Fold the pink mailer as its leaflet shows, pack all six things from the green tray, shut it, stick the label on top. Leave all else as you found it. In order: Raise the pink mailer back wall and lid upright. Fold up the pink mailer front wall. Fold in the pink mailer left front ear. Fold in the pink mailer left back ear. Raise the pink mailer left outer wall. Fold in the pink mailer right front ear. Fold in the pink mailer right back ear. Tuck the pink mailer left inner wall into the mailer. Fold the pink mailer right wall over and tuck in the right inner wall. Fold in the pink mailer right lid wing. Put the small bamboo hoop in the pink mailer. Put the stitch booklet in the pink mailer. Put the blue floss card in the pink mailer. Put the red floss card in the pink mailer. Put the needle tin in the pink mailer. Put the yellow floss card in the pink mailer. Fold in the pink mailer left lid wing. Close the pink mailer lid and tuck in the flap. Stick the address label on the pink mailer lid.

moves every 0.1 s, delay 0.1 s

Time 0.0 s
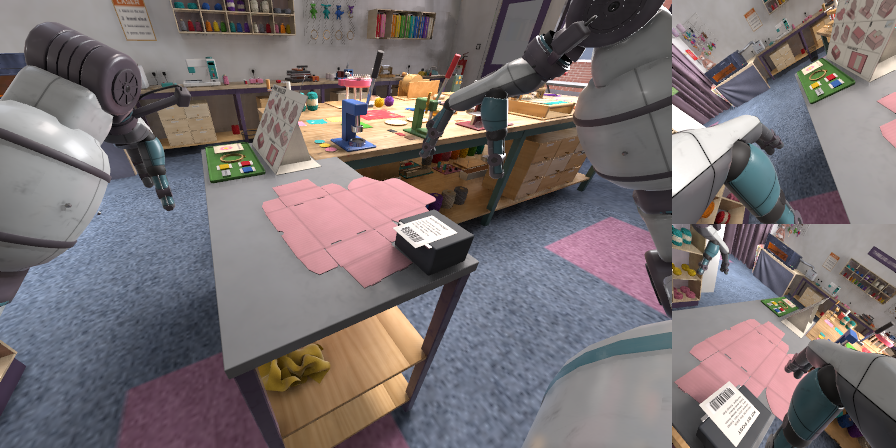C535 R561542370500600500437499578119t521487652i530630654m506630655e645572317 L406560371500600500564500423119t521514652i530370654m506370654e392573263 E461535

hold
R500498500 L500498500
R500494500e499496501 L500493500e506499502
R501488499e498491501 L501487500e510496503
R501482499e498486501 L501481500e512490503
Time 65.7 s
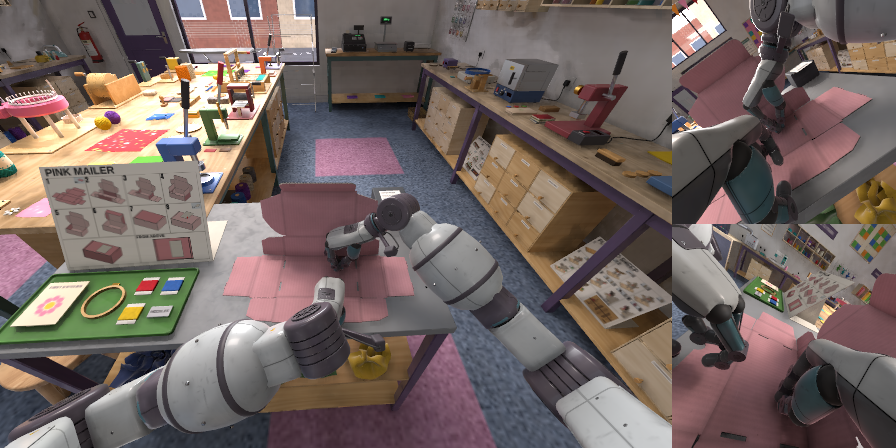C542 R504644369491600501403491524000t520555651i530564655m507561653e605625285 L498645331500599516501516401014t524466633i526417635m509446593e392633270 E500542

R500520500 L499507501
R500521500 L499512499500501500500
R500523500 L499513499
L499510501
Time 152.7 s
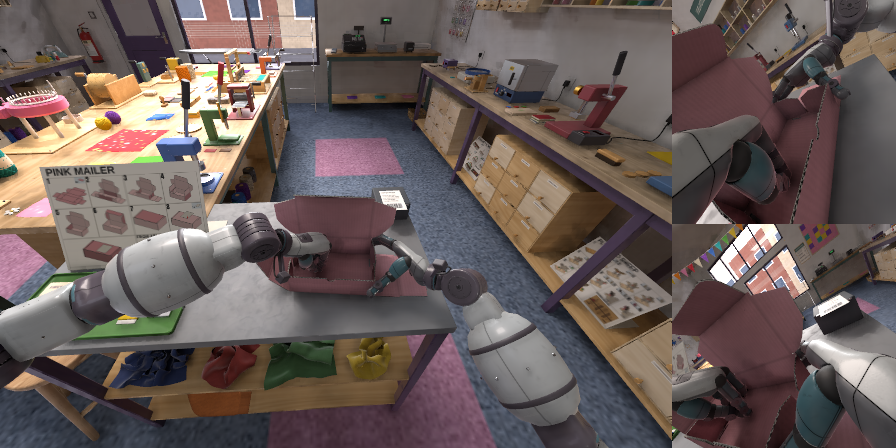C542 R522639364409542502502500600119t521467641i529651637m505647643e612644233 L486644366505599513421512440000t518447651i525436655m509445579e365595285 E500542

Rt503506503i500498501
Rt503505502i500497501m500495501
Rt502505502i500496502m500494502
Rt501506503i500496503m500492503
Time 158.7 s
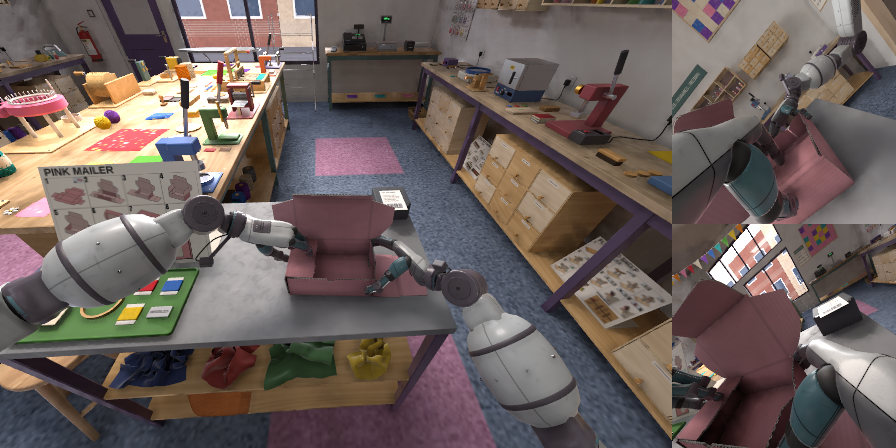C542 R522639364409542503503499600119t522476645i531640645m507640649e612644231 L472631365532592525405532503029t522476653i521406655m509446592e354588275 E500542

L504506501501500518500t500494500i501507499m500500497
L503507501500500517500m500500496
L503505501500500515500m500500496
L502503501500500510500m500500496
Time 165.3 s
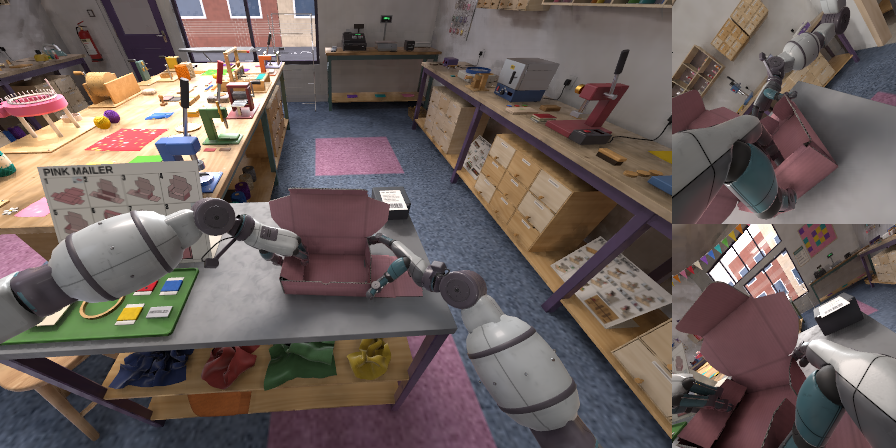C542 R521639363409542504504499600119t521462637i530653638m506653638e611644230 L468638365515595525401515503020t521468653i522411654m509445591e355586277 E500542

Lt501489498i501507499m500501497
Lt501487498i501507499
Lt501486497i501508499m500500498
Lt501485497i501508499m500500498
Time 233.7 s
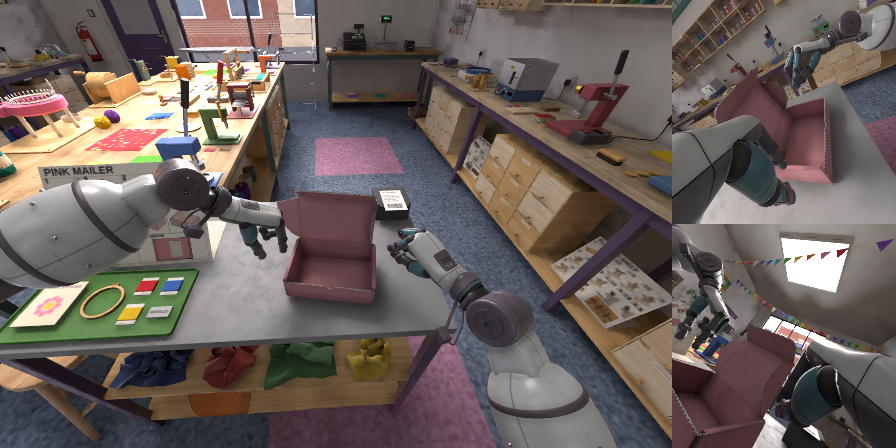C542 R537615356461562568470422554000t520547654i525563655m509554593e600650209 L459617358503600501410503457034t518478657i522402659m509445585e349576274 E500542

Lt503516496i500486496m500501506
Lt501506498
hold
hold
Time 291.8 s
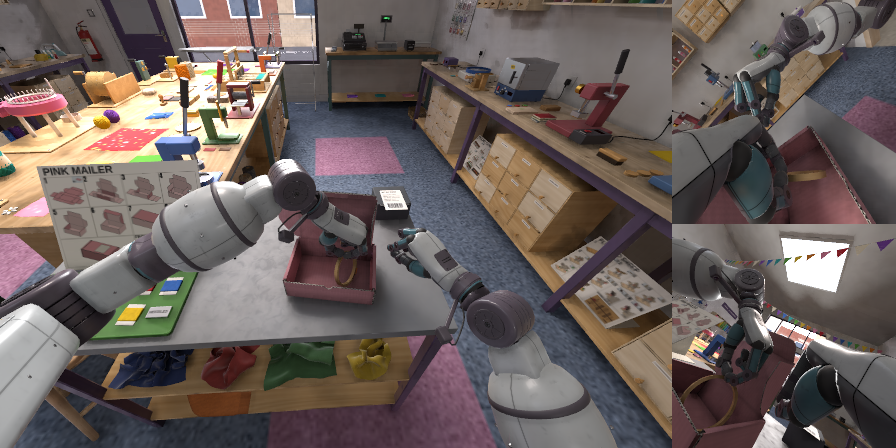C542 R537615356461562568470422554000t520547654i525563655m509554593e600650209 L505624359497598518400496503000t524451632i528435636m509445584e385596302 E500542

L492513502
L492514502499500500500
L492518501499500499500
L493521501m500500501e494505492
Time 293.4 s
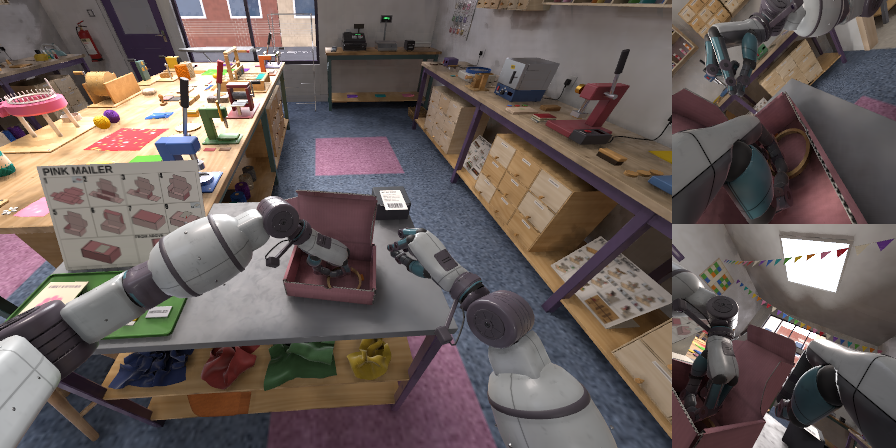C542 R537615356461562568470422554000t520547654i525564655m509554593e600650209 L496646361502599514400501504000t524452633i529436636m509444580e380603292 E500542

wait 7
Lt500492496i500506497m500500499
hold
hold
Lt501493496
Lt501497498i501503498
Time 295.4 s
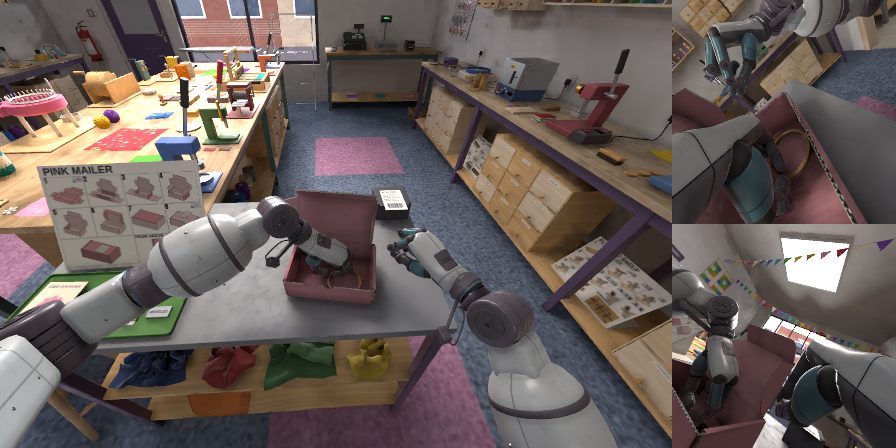C542 R537615356461562568470422554000t520548654i525564655m509554593e600650209 L496646361502599514400501504003t524460633i527426636m509446587e380603292 E500542

Rt502505499 Lt501511501i499489500
Lt500508499i499492500
Rt501504499 Lt500504499m500500501
Lt500500499
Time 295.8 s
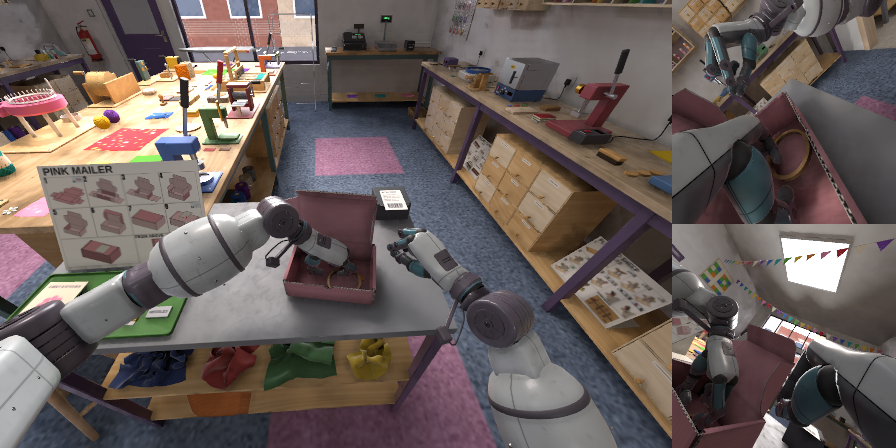C542 R537615356461562568470422554000t520548654i525564655m509554593e600650209 L496646361502599514400501504024t524473634i525413635m508446592e380603292 E500542

Ri500499500 Li500499500
hold
Rt501506499i500497499m500500499
Rt502509498i501493498m500500497 L500494500
Rm500499496 L500485499
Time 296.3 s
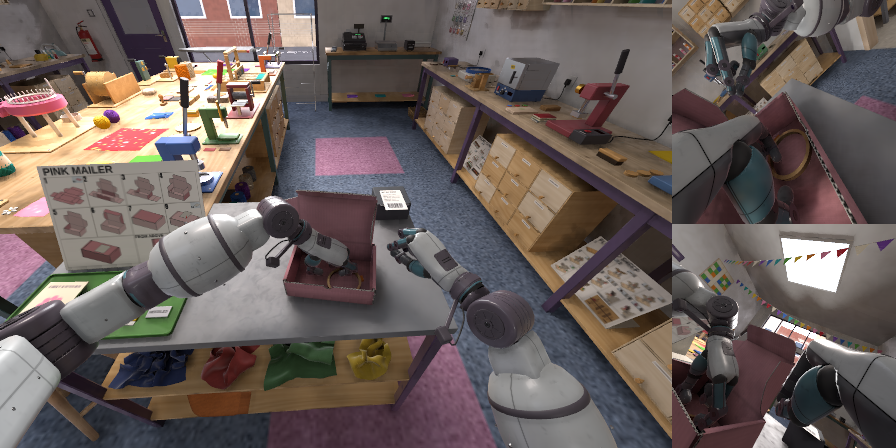C542 R537615356461562568470422554000t520549654i525565655m509554593e600650209 L496646361502599514400501504025t524473633i525411635m508446593e380603292 E500542

Rt502506498i501495498m500500496 L498471496
Rt501501500i500499500m500500498 L495459490
Rm500500501 L488451488
Ri500501500m500500503 L482452488
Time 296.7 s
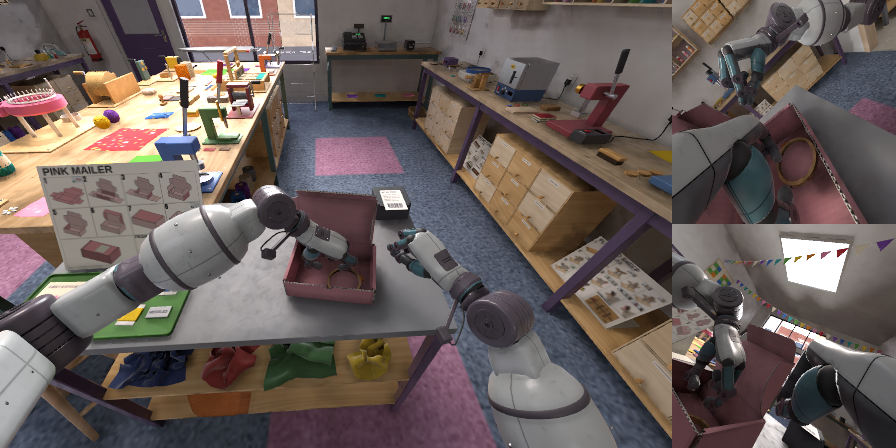C542 R537615356461562568470422554000t520549654i525564655m509554588e600650209 L495635359502599515400501504025t524473633i525411635m508446593e378599293 E500542

Rm500500504 L470465492e475478492
L457481498
L447494503
L445498504
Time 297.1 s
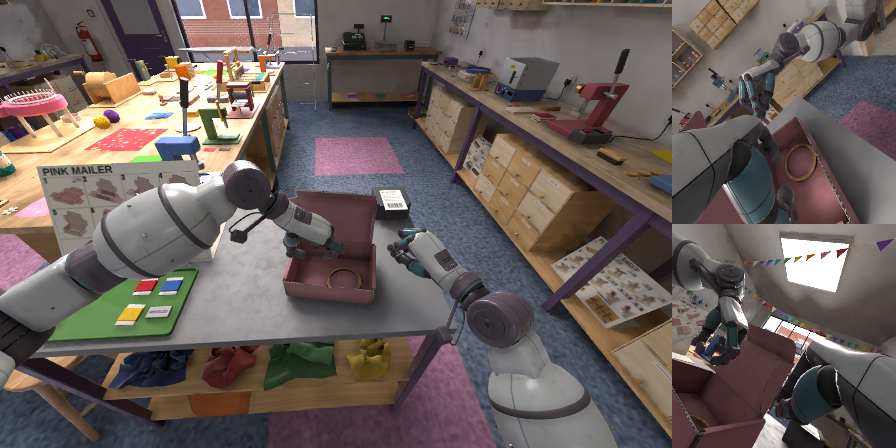C542 R537615356461562568470422554000t520548654i525563655m509554592e600650209 L483620356502599515400501504025t524473633i525411635m508446593e367591290 E500542

L445499504
Rm500500501 L446499504
L446499501499499501500e474482473
L445501496498499502500e474481471
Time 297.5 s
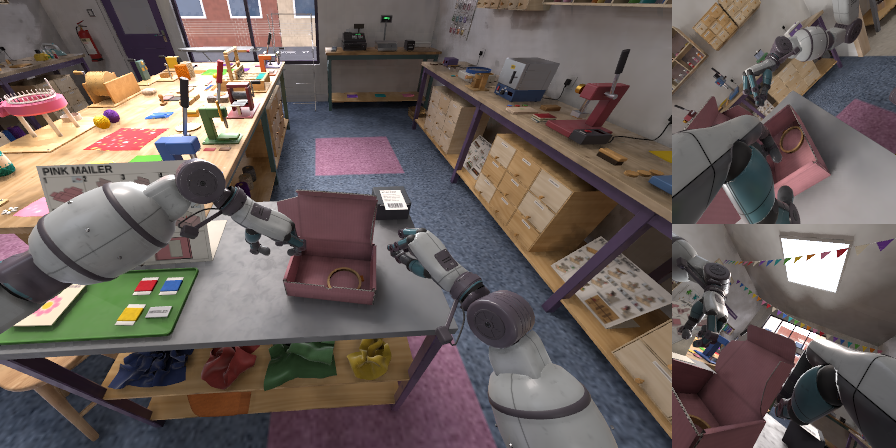C542 R537615356461562568470422554000t520548654i525563655m509554592e600650209 L461619357502599515400502504025t524473633i525411635m508446593e356586278 E500542

L444502493498498502500e475480470
L445503491498498502500
L445503491498498503500
L445502492498499503500
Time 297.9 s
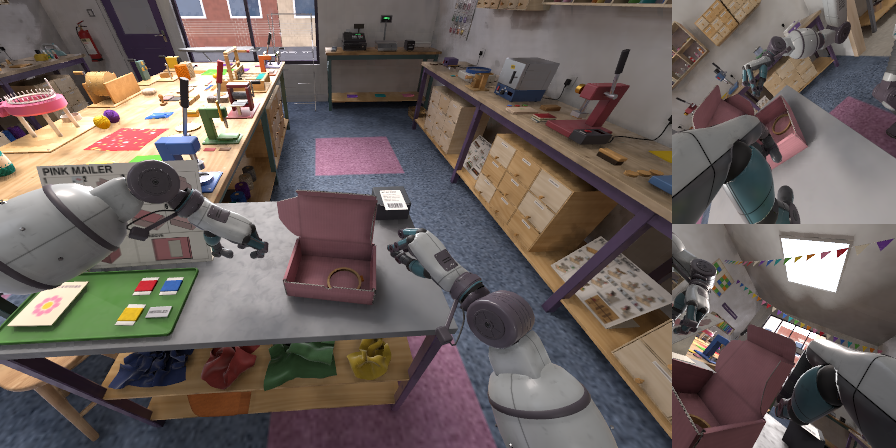C542 R537615356461562568470422554000t520548654i525563655m509554593e600650209 L438620355500599513400500502025t524473633i525411635m508446593e345578265 E500542

L445502492497499502500
L445502491497499502500
L445503491498498502500e485477473
L445503491498498503500e487477476
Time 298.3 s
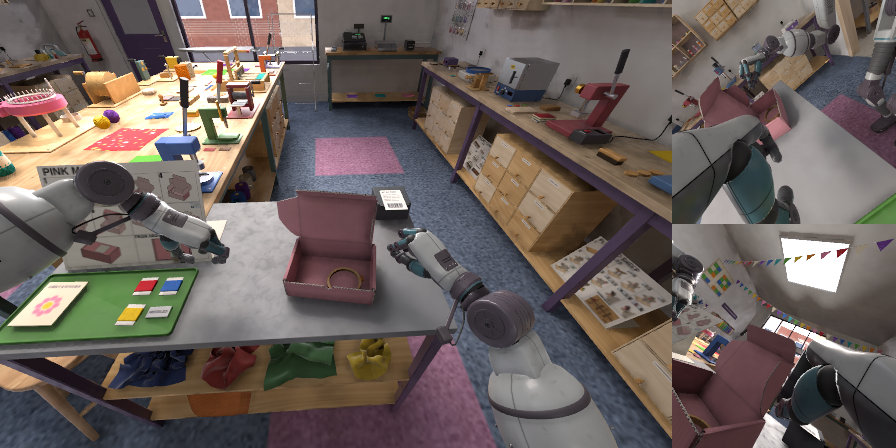C542 R537615356461562568470422554000t520548654i525563655m509554593e600650209 L415621351497599510400497500025t524473633i525411635m508446593e337570253 E500542

L444503491498498503500e489479477
L445502492498499502500e491481479
L445502492498498502500
L445503491497498503500
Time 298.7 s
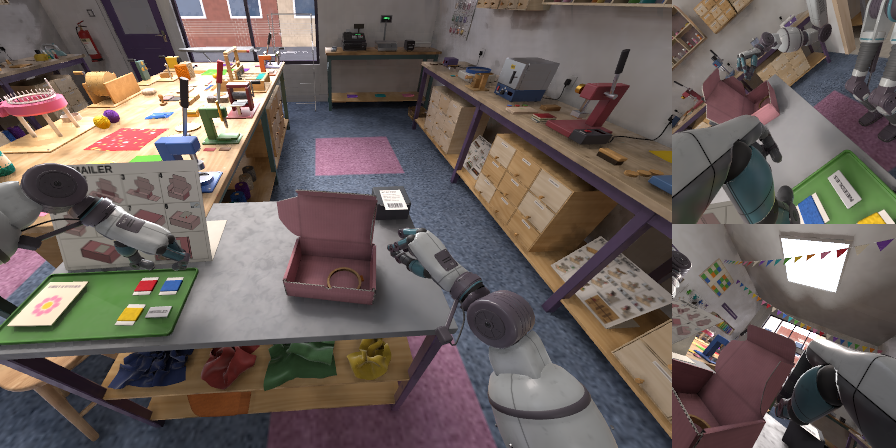C542 R537614356461562568470422554000t520548654i525563655m509554593e600650209 L392621347494600507400494498025t524473633i525411635m508446593e332561243 E500542

L445503491
L445501492498499503500
L445502491498498503500
L445502492498498503500
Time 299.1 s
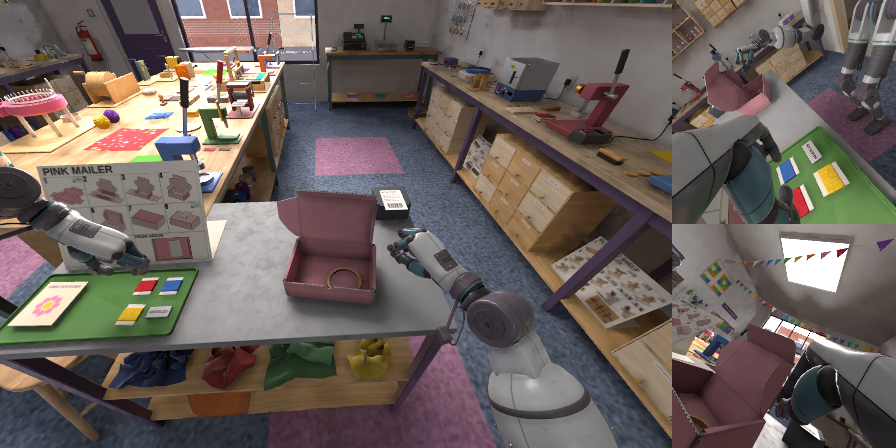C542 R537615356461562568470422554000t520548654i525563655m509554593e600650209 L369622343491600504400491496025t524473633i525411635m508446593e330555236 E500542

L445502492498498503500
L445503492498499502500
L447507492498499502500
L448511493498499503500
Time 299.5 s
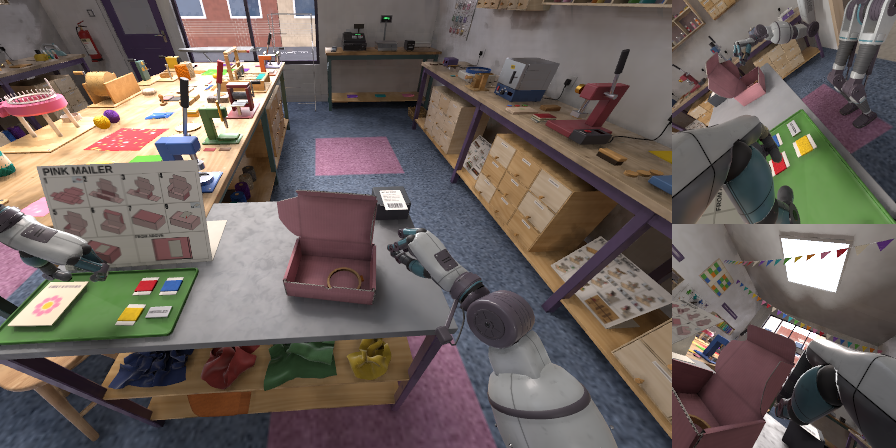C542 R537615356461562568470422554000t520548654i525563655m509554593e600650209 L346623340489599502401489494025t524473633i525411635m508446593e329552233 E500542

L456520497498499503500
L465529500
L479526502e503510509
hold
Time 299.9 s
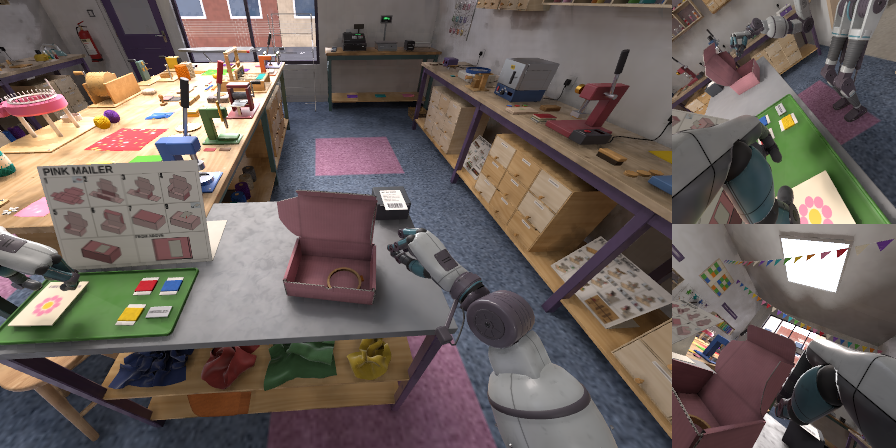C542 R537615356461562568470422554000t520548654i525563655m509554593e600650209 L327631338487599500401487493025t524473633i525411635m508446593e330555235 E500542

L499501501
hold
hold
hold
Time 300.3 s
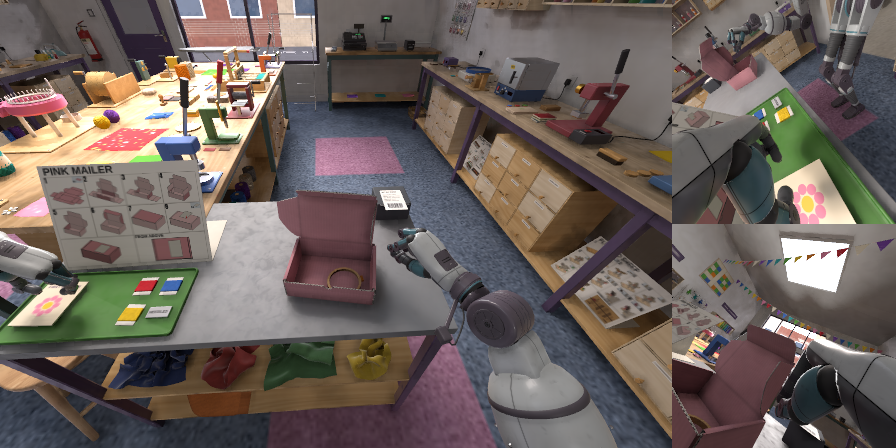C542 R537615356461562568470422554000t520548654i525563655m509554593e600650209 L325634338486599499401486493025t524473633i525411635m508446593e330556236 E500542

hold
hold
hold
L499511501500501500500
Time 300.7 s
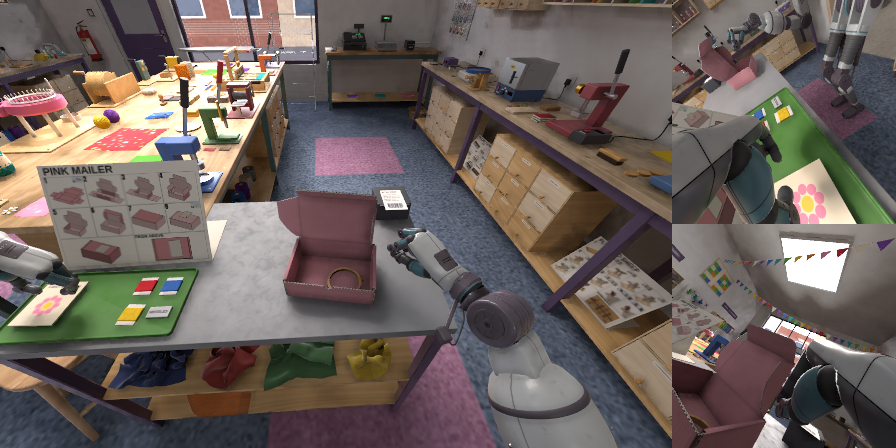C542 R537615356461562568470422554000t520548654i525563655m509554593e600650209 L325634338486599499401486493025t524473633i525411635m508446593e330556236 E500542

L497523503500502501500
L497529503500503502500
L496525502500502502500
L498519501
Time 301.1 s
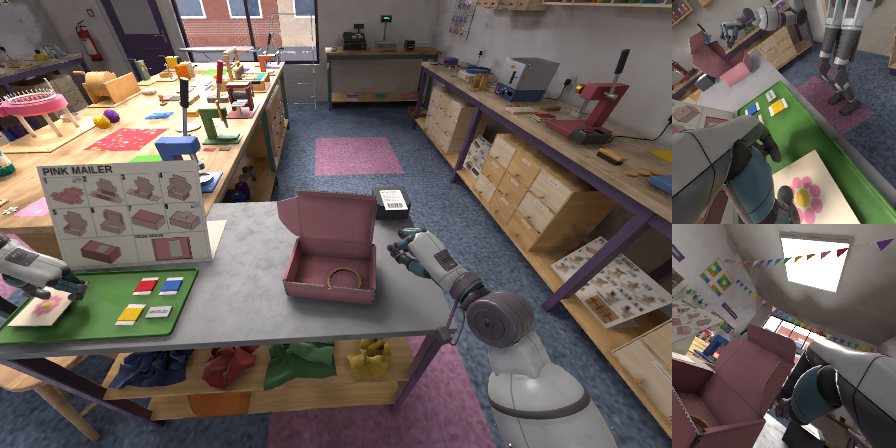C542 R537615356461562568470422554000t520548654i525563655m509554593e600650208 L324642339485599500401485496025t524473633i525411635m508446593e331560238 E500542

L499513500
L500508500
L501508500500501500500t500500501
hold
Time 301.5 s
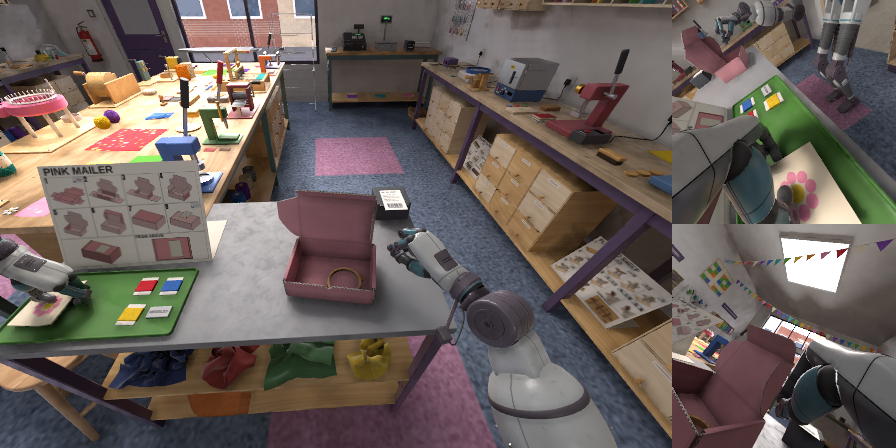C542 R537615356461562568470422554000t520548654i525563655m509554593e600650209 L323646339484599500401484496024t524473632i525411635m508446593e332562240 E500542

hold
L500504500
L500502500t500501502
L500502500
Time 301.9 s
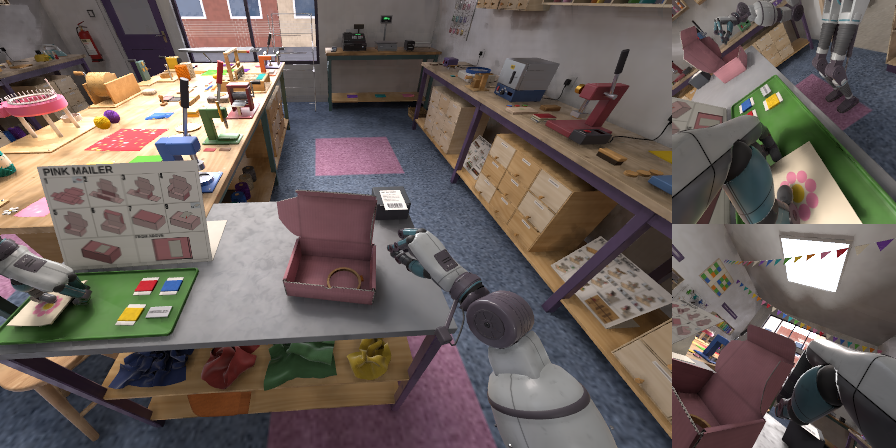C542 R537615356461562568470422554000t520548654i525563655m509554593e600650209 L323646339483599500401483497024t524472632i525410635m508446593e332562240 E500542

hold
Lt500501502
hold
Lt500501502
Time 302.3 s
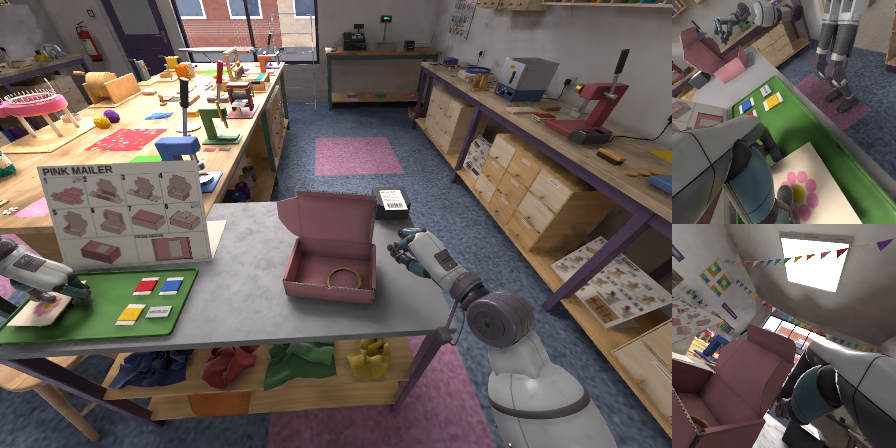C542 R537615356461562568470422554000t520548654i525563655m509554593e600650209 L323646339483599500401483497024t524473633i525410635m508446593e332562240 E500542

hold
L500503500
Lt501502502
hold
L500503500
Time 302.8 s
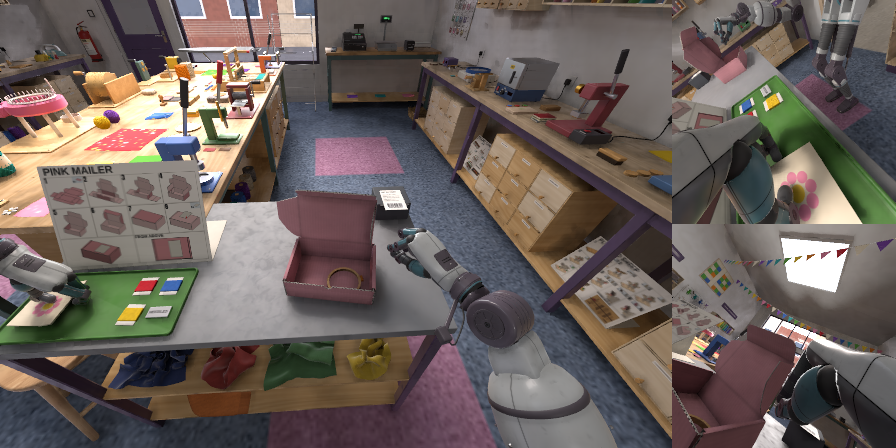C542 R537615356461562568470422554000t520548654i525563655m509554593e600650209 L323646339483599500401483497024t524472633i525410635m508446593e332562240 E500542

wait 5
Lt501502502
hold
hold
hold
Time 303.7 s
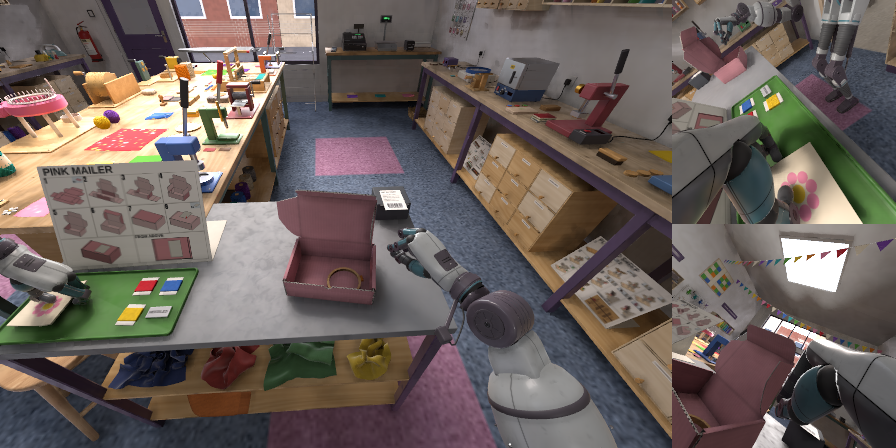C542 R537615356461562568470422554000t520548654i525563655m509554593e600650209 L323646339483599500401483497024t524473634i525410635m508446593e332562240 E500542

Lt500503501
L499504500
hold
hold
hold
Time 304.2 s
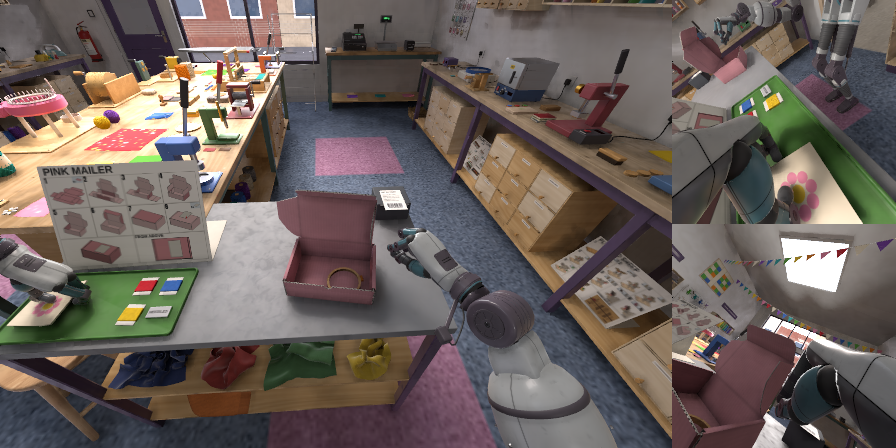C542 R537615356461562568470422554000t520548654i525563655m509554593e600650209 L323646339483599500401483497025t524473633i525410635m508446593e332562240 E500542

hold
L499504500
L499505500
hold
Lt501502502
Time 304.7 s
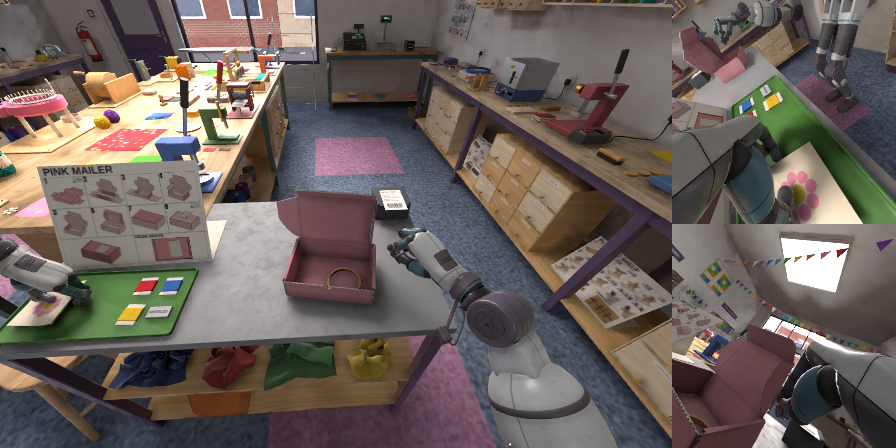C542 R537615356461562568470422554000t520548654i525563655m509554593e600650209 L323646339483599500401483497025t524473633i525410635m508446593e332562240 E500542

hold
Lt501502503
Lt500502503
hold
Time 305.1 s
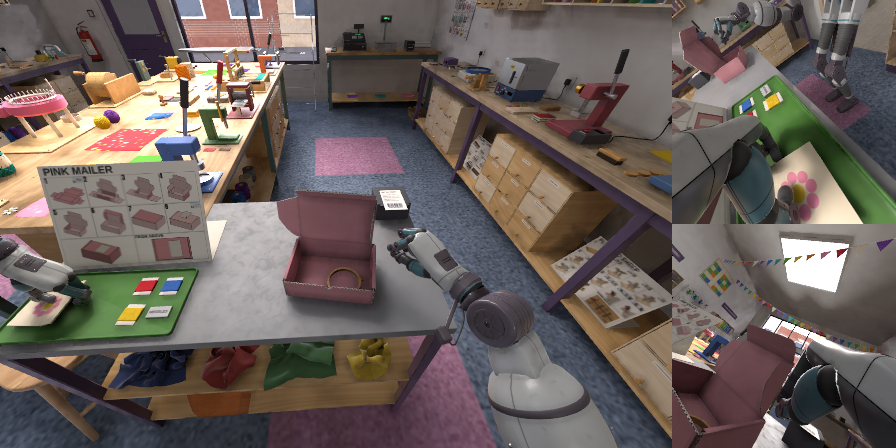C542 R537615356461562568470422554000t520548654i525563655m509554593e600650209 L323646339483599500401483497024t524473633i525410635m508446593e332562240 E500542

hold
hold
L500506500
hold
hold
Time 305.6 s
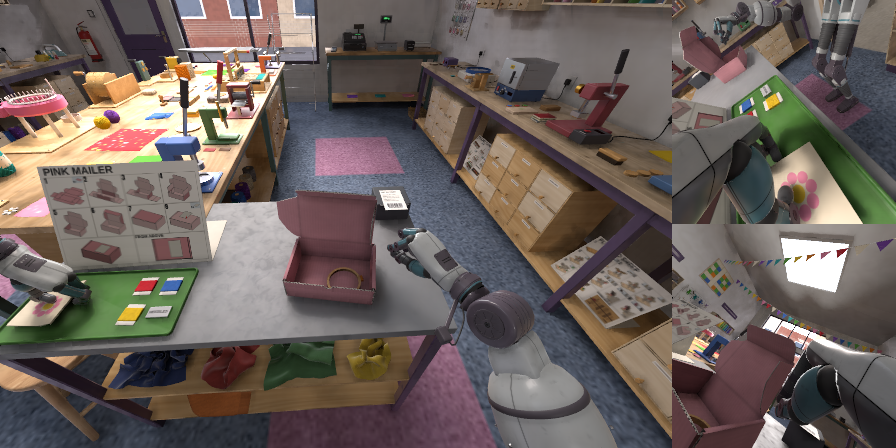C542 R537615356461562568470422554000t520548654i525563655m509554593e600650209 L323646339483599500401483497024t524473634i525410635m508446593e332562240 E500542

hold
hold
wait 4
Lt501502501
hold
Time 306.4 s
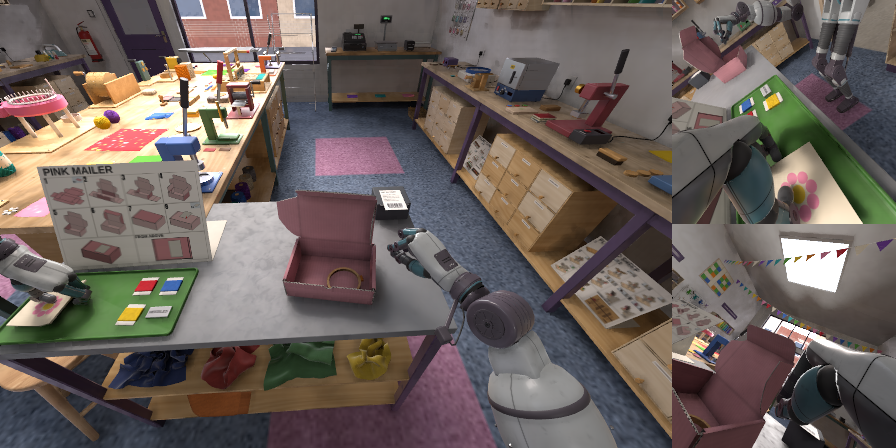C542 R537615356461562568470422554000t520548654i525563655m509554593e600650209 L323646339483599500402483497025t524473634i525410635m508446593e332562240 E500542

hold
Lt500502502
hold
Lt500501502
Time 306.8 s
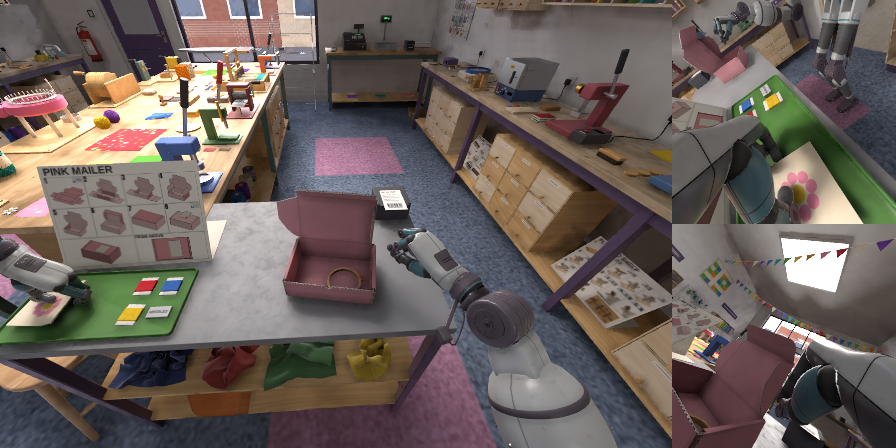C542 R537615356461562568470422554000t520548654i525563655m509554593e600650209 L323646339483599500401483497025t524474633i525410635m508446593e332562240 E500542

hold
hold
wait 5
Lt500501503
hold
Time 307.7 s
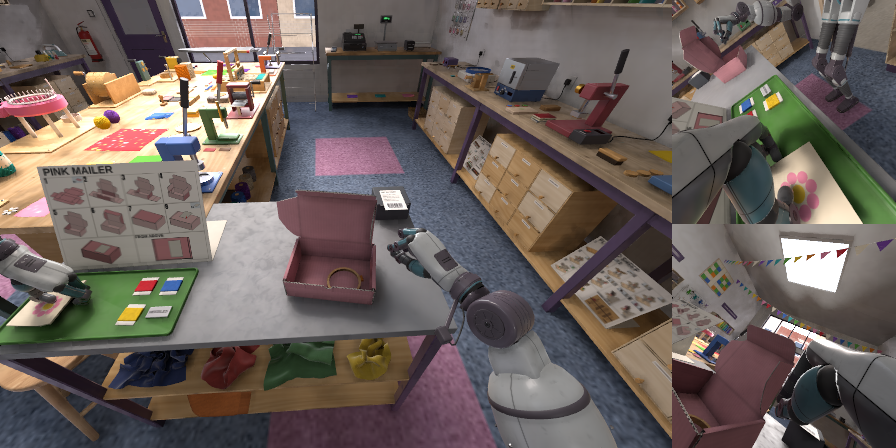C542 R537615356461562568470422554000t520548654i525563655m509554593e600650209 L323646339483599500401483497025t524473633i525410635m508446593e332562240 E500542

hold
hold
hold
hold
hold
